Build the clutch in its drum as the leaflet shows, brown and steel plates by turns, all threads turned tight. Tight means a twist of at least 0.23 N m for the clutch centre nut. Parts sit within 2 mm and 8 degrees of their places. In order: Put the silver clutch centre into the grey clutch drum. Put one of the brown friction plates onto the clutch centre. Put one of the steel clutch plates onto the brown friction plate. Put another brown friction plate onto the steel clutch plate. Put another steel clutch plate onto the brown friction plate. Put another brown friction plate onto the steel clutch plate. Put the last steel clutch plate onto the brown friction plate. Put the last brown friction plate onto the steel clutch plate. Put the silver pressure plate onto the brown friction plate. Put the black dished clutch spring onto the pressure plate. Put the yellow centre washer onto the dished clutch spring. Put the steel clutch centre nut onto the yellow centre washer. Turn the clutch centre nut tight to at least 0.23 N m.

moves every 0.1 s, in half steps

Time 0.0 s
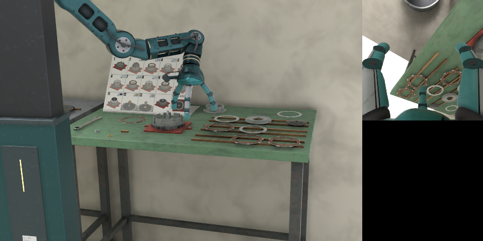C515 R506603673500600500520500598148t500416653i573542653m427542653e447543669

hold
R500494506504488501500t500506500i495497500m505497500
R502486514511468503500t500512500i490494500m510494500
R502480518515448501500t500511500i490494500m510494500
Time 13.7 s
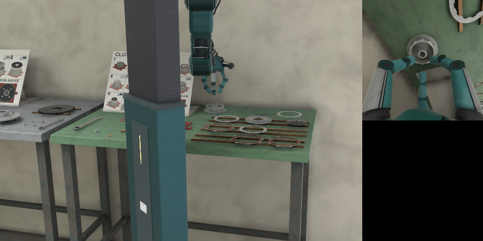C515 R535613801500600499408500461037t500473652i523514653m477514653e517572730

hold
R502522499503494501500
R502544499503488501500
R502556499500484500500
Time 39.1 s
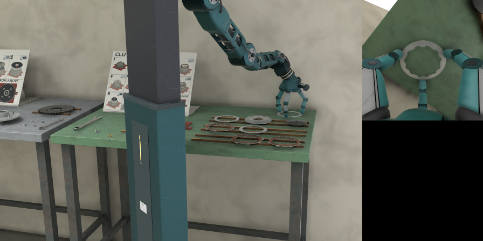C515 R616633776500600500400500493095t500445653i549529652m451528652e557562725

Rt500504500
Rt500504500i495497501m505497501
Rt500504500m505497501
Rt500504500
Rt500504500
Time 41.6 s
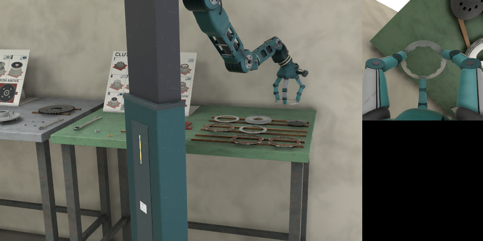C515 R611616775501600500401501483086t500453653i547527652m454526652e552569721

R394470466499464503500
R382488463499464503500
R380498462498464501500m516489498
R380502462499464503500m516489498
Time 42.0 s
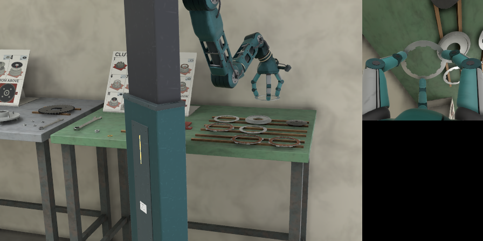C515 R587612767501600500410501457086t500453653i547527652m454526653e537581709

R380502462499464503500m516489498
R381502464499464503500m515489498
R381502464499464503500m515489498
R380502462499464503500m515489498
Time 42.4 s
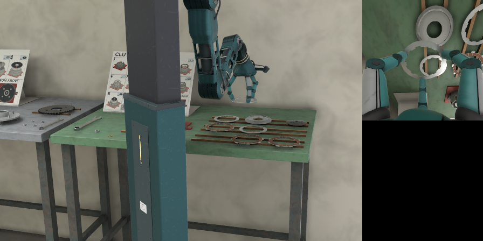C515 R561612759501600500424501435086t500453653i547527652m454526653e524588695

R380502462499464503500m515489498
R381502464499464503500m515489498
R381502464499464503500m515489498
R380502462499464503500m515489498
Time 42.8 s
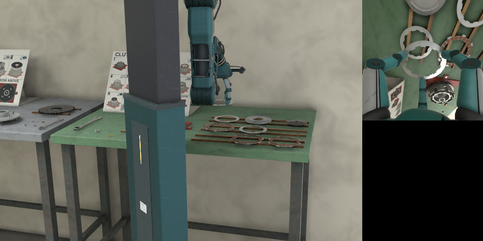C515 R535612751501600500445501417086t500453653i547527652m454526653e517591682

R380502462499464503500m515489498
R381502464499464503500m515489498
R381502464499464503500m515489497
R387502464499466503500m515489497
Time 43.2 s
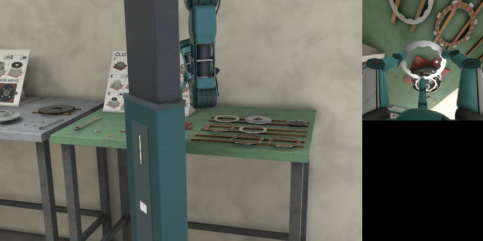C515 R509612743501600500469500405086t500453653i547527652m454526653e517591673

R393502468499468503500m515488498
R406504472499474503500m515488498
R423506477499478503500m515488497
R442508483499482503500m515488497
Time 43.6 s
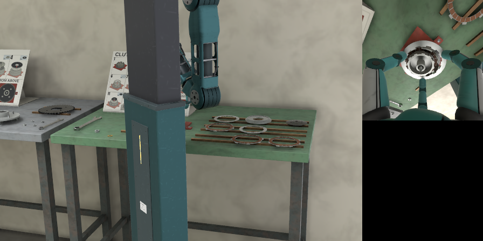C515 R489612736501600500489500401086t500453653i547527652m454526653e518591673

R458508488499488503500m515488497
R479504494501494502500m515488497
Rm515488497
R500500500m515488497
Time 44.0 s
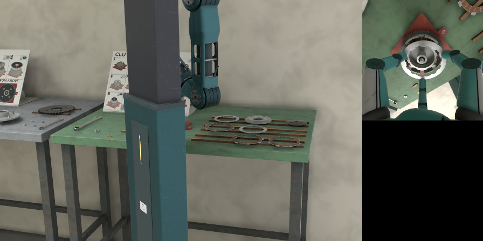C515 R483613735500600500495500400086t500453653i547527652m454526653e518591674

R500500500m515488497
Rm515488497
R497504503m515488497
R496510506m515488497
R497522505i486492499m515488497
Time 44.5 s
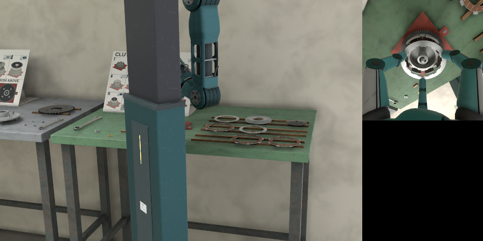C515 R483614735500600500495500400086t500453653i547527652m454526653e518591674

R501530502m515488497
R502522499m515488497
Rm514488497
Rm514488497
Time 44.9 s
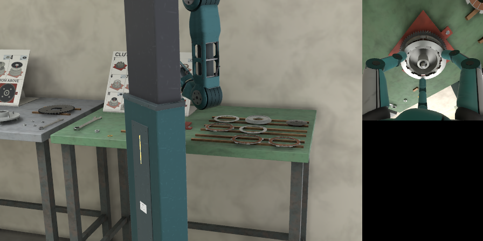C515 R483619736500600500495500400086t500453653i546527653m454526653e520590672

Rm514488497
Rt500509498i489494499m511491498
Rt500503500i496498500m504497500
Rt500499500i501500500m499500500
Rt500498500i501501500m499501500
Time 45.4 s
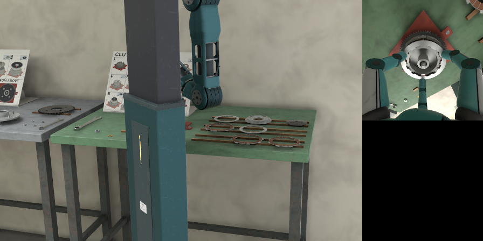C515 R483619736500600500495500400086t500452653i547527653m454526653e520590672

Rt500497500i502501500m498501500
Rt500492500i505503500m495503500
Rt500487500i509505500m491505500
Rt500485500i513508500m487508500
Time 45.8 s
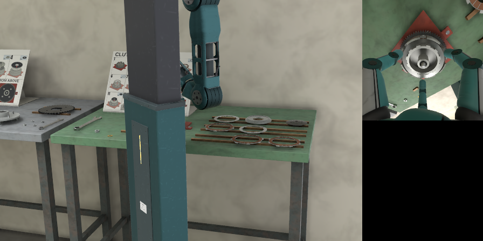C515 R483619736500600500495500400104t500441653i553531653m447530653e520590672

Rt500485500i515509500m485509500
Rt500484500i516509500m485509500
Rt500481499i509505500m488507499
Rt500488500i507504500m492505500
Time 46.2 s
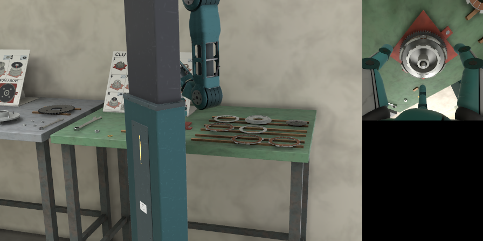C515 R483619736500600500495500400145t500419653i570540653m430541653e520590672

Rt500504501i497498500m503498500
R500498500500494500500t500521500i491495500m510494500
R500496500500486500500t500516499
R499498498500484500500i492495499m508495499
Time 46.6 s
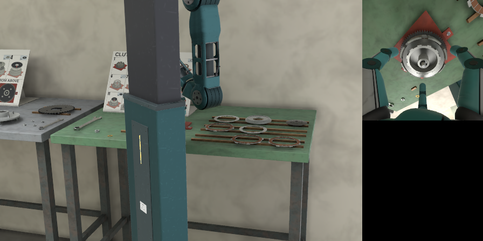C515 R483618736500600500502500400122t500435653i562536653m438536653e520590672

R499500498500488500500i492495499m509495499
Rt500501500i491495499m510494500
Rt500503500i490494500m511494500
Rt500506500i489494500m511494500
